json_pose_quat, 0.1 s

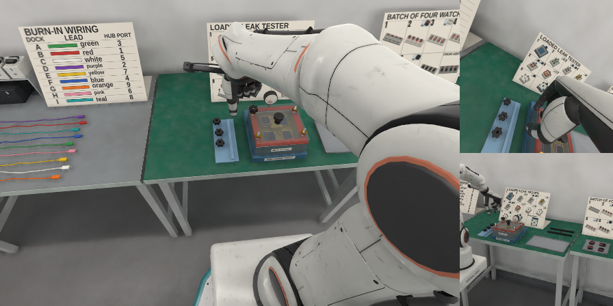R 569 73 168, -2 -1 -100, 97 -26 -1, 18, tips 21 39 176, 22 95 178, 9 61 105, -14 58 93, -30 56 85. Base. Head -6 54. Camera 14 149 673, 59 -6 -81, -10 -99 0
{"arm": {"position": [0.569, 0.073, 0.168], "rotation": [0.003, -0.794, -0.608, 0.009], "gripper": 0.018, "thumb": [0.021, 0.039, 0.176], "index": [0.022, 0.095, 0.178], "middle": [0.009, 0.061, 0.105], "ring": [-0.014, 0.058, 0.093], "little": [-0.030, 0.056, 0.085]}, "base": [0.000, 0.000, 0.000], "head": [-0.104, 0.941]}

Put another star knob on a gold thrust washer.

{"arm": {"position": [0.564, 0.083, 0.163], "rotation": [0.007, -0.725, -0.689, 0.005], "thumb": [0.022, 0.039, 0.177], "index": [0.021, 0.095, 0.178], "middle": [0.009, 0.062, 0.105], "little": [-0.031, 0.056, 0.084]}, "head": [-0.106, 0.941]}
